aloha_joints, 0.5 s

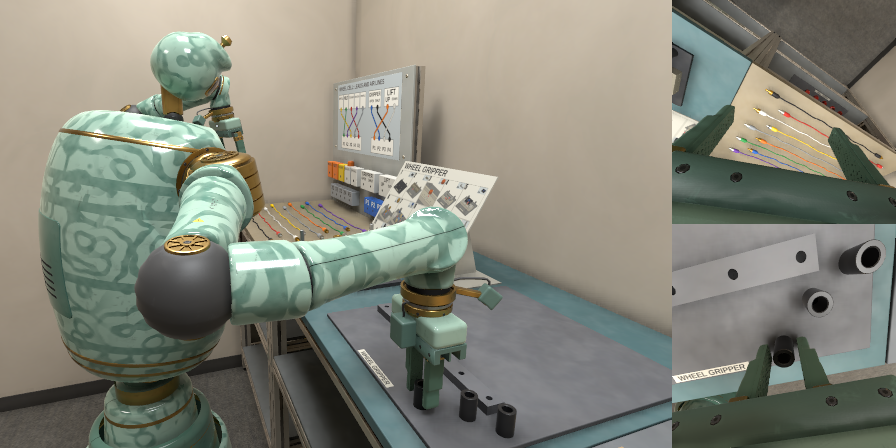R joints 114 129 -103 123 -135 111 -21, 205 -557 33, 0 0 -100, -34 -94 0, 31. L joints 155 70 -107 128 157 -122 101, 378 298 273, 21 0 -98, -1 100 0, 110. Torso joints 255. Base. Camera -214 -864 388, 63 74 -24, 76 -65 0
[2.703, 1.215, -1.870, 2.229, 2.740, -2.136, 1.754, 1.00, 1.984, 2.257, -1.800, 2.151, -2.351, 1.942, -0.371, 0.28, 0.255, 0.000, 0.000, 0.000]

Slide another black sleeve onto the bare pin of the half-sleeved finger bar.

[2.707, 1.214, -1.870, 2.227, 2.745, -2.140, 1.756, 1.00, 1.974, 2.244, -1.724, 2.164, -2.346, 2.020, -0.395, 0.00, 0.253, 0.000, 0.000, 0.000]
